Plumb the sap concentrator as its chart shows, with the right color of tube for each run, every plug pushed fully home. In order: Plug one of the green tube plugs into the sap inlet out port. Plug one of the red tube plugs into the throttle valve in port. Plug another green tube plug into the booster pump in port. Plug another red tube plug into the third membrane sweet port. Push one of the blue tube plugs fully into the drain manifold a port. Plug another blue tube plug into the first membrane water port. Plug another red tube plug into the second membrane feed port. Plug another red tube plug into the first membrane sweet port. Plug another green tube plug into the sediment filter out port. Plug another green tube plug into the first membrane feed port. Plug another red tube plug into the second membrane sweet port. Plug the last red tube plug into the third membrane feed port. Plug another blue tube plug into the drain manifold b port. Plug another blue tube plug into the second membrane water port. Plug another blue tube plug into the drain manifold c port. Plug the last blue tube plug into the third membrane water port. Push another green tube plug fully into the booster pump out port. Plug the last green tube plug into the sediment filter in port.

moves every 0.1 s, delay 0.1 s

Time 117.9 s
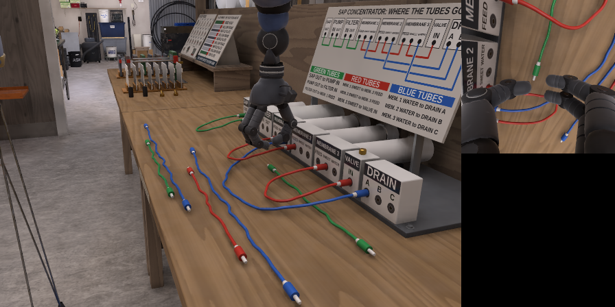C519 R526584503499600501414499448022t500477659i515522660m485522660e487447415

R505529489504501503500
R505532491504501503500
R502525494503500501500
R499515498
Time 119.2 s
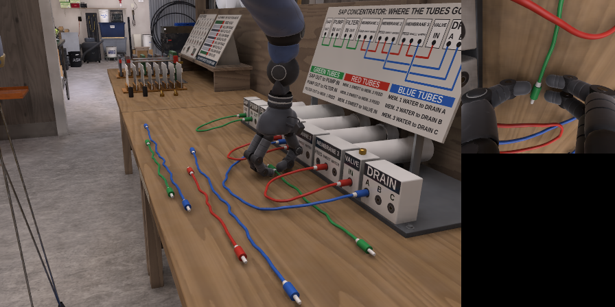C519 R529599499495600506414499449022t500477659i515521660m485522660e487454414

hold
hold
hold
R499498500
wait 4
R498498501
hold
hold
hold
Rt500505500i500495500m500495500
hold
Rt500505500i500495500m500495500
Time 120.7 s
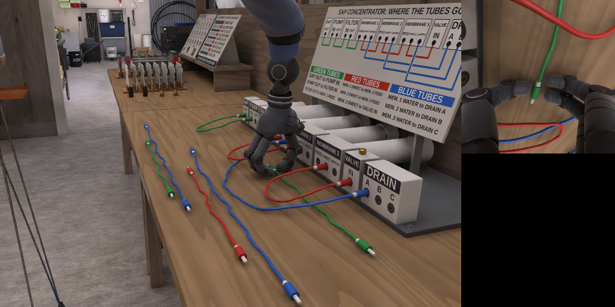C519 R529599499495600506414499449017t500480659i515519660m485520660e487454414

Rt500503500i500495500m500495500
Rt500503500i500495500m500495500
Rt500500499i500495500m500495500
Rt500498500i500494500m500500499
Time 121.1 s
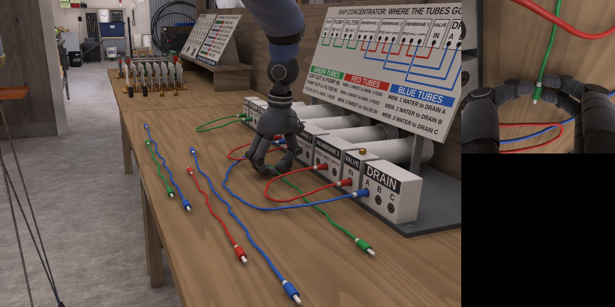C519 R529599499495600506414499449009t500483659i515514661m485514661e487454414

Rt500499499i500494499m500501499
Ri500494499
Ri500494499
Ri500499499
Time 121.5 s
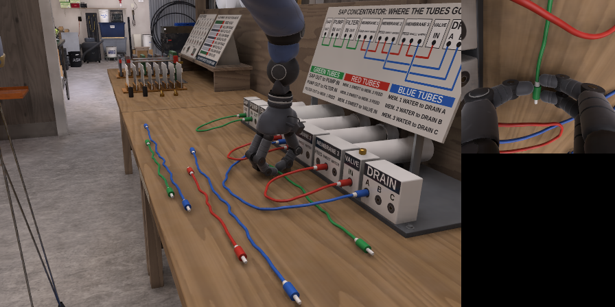C519 R529599499495600506414499449009t500481659i515509661m485515660e487454414

Rt500508497i500495497m500495498
Rt500514493i500491494m500490495
Rt500518490i500486491m500487493
R499493501m500487493
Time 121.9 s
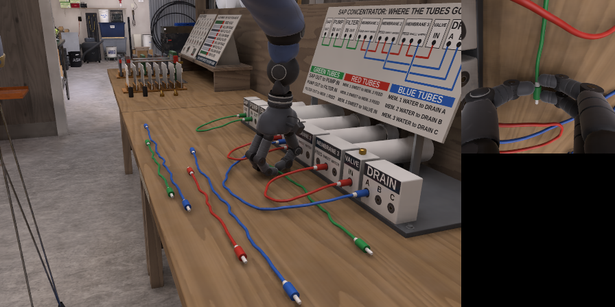C519 R529599499495600506414499449005t500484658i515509660m485513659e487454414

R498485501
R498480500
R499479500t500513493i500488493m500489495
R499484501t500511494i500489494m500490496
